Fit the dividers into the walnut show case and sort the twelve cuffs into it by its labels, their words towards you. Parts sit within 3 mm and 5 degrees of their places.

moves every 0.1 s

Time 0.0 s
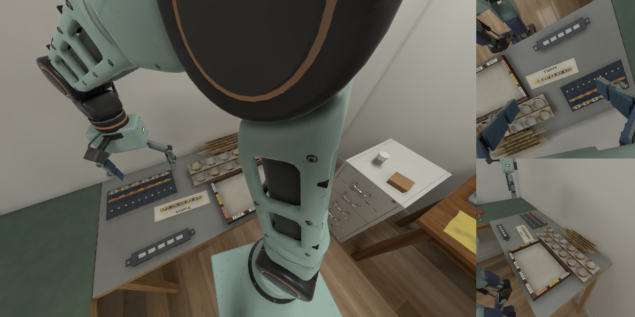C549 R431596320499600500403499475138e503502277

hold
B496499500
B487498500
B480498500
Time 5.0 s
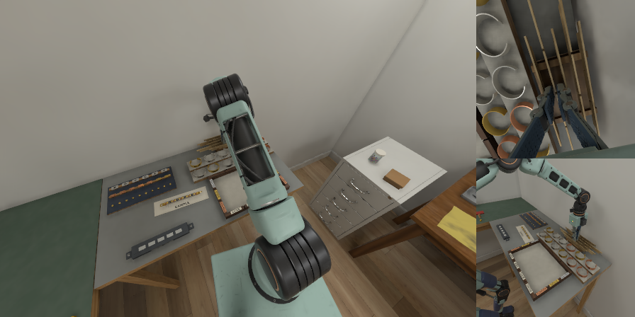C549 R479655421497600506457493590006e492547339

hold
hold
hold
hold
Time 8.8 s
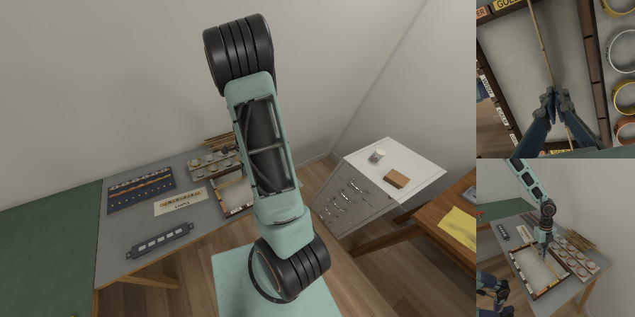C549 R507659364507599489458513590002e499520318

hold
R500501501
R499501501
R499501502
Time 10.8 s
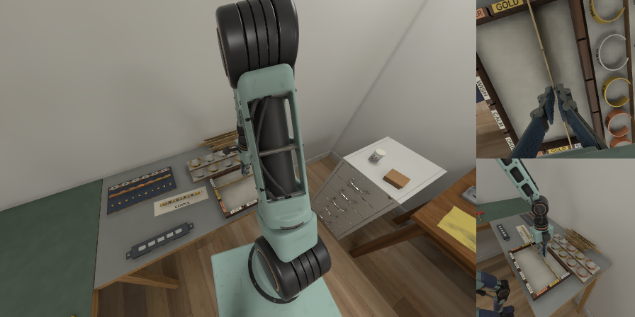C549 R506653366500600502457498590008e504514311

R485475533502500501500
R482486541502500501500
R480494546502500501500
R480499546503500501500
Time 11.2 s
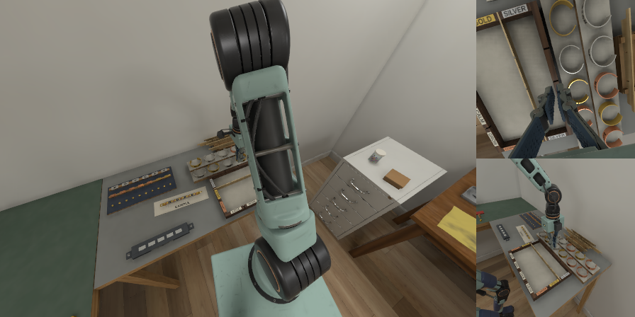C549 R499646382498600505457495590008e502517314

R480500547504500502500
R480500546503500502500
R481500547503500502500
R481501547504500502500
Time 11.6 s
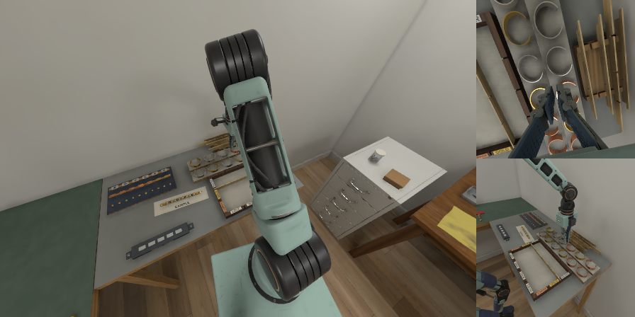C549 R491646403496600508457491590008e498526325

R480500548504500502500
R480500546503500501500
R482502543
R484504538502500501500
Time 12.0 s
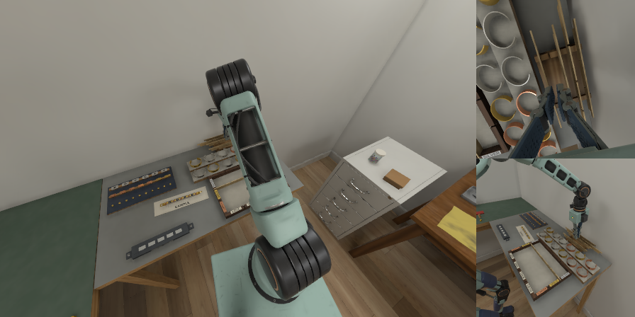C549 R482646423495599511457488590008e495541335

R489505527
R493506517
R496504508
R499502503
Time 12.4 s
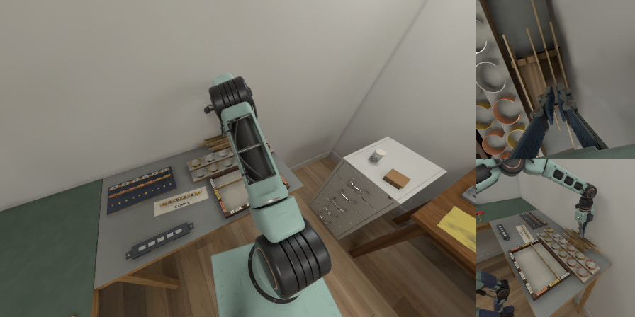C549 R479648431494599512458487590008e495550341

R500500501
hold
hold
hold
R499508501
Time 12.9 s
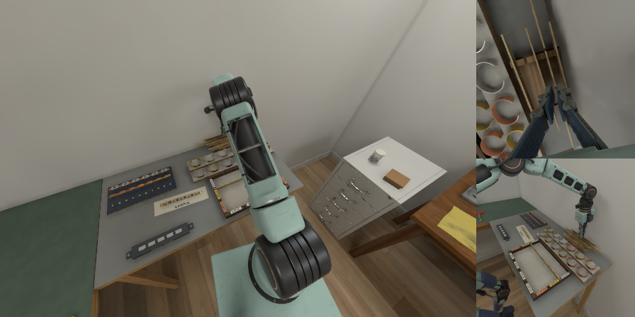C549 R479648432494599513458486589008e495550341

R499516502
R499517502
R499511501
R499505500
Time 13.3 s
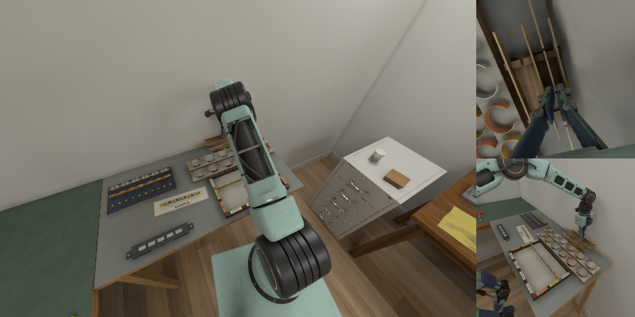C549 R478654432494599512458486590008e494553342

hold
R500501500
R500500500500500500492
hold
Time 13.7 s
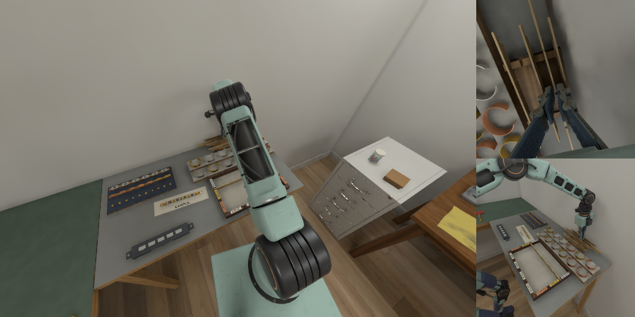C549 R478655432494599513458486589007e494554343

hold
hold
hold
hold
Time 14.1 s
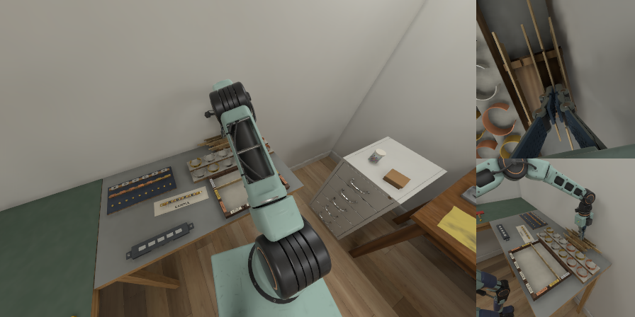C549 R478655432494599513458486589002e494554343

hold
hold
hold
hold
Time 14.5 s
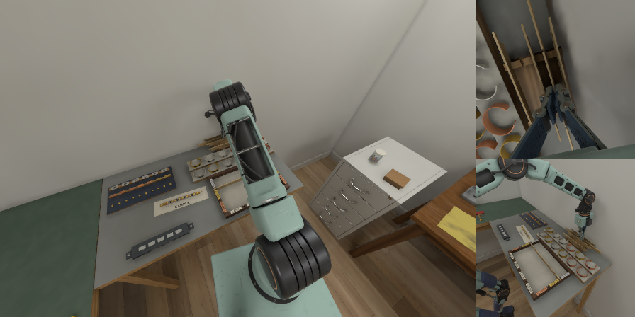C549 R478655432494599513457486589002e494554343

hold
hold
hold
hold
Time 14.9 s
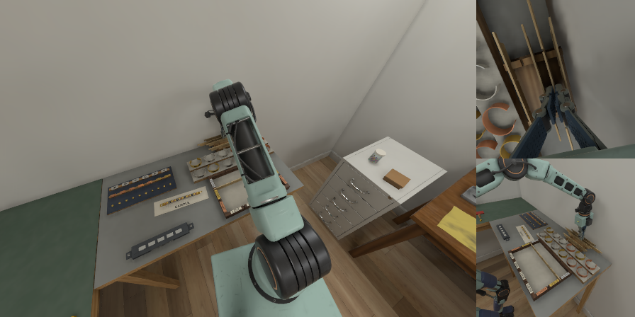C549 R478655432494599513457486589002e494554343

R501489498
R503480494
R509478479
R516485465499500499500
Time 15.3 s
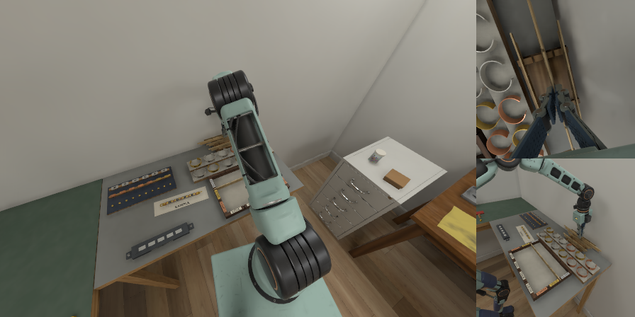C549 R481648426494599513458486589002e495545338

R519491456497500498500
R520497453494500498500
R521500452493500498500
R522501452494500498500
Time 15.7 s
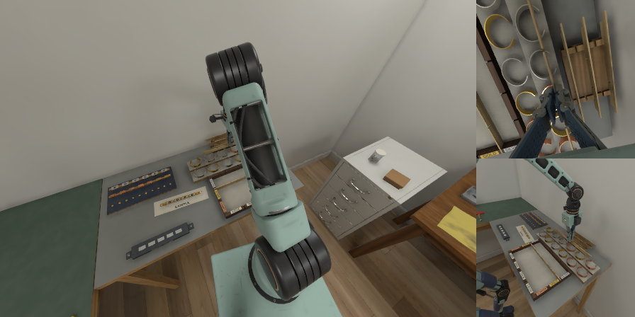C549 R490646406496600507457492590002e497530328

R521501452494500498500
R521501452493500497500
R521500452493500497500
R521500452494500498500
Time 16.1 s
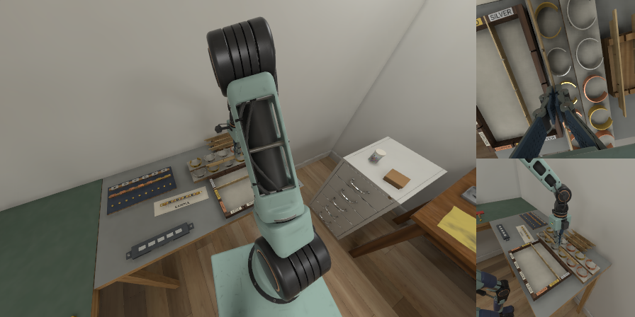C549 R499646384499600499457501590002e500521319

R521501451494500498500
R521501453493500497500
R521501453493500497500
R520503453494500498500
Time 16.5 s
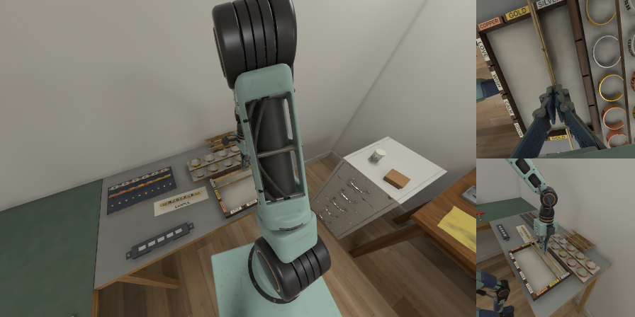C549 R508647363503599490457510590002e503514311

R519507457496499498500
R516511464497500499500
R510513476
R506513487
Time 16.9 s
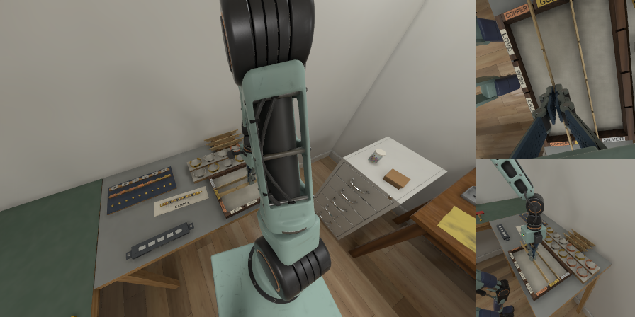C549 R513652350503599487457513590002e506511307

R502509494
hold
hold
hold
R501503500
